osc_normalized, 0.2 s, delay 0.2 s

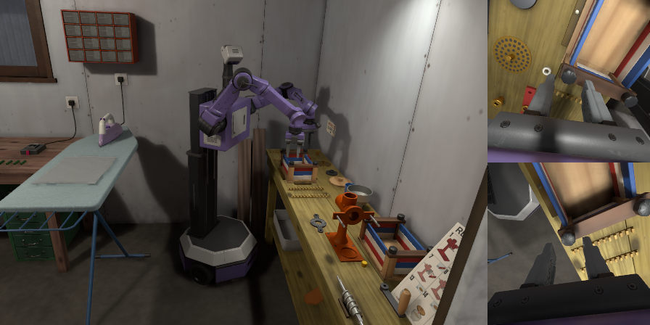R 474 -58 161, 0 0 -100, 96 27 0, 42. L 485 186 156, 0 0 -100, -74 -67 0, 42. Base. Camera 873 -1642 760, -37 85 -38, 91 41 4

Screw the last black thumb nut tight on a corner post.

[-0.163, -0.071, 0.114, 0.000, 0.000, 0.000, 0.10, -0.136, 0.022, 0.124, 0.000, 0.000, 0.000, 0.10, 0.000, 0.000, 0.000]
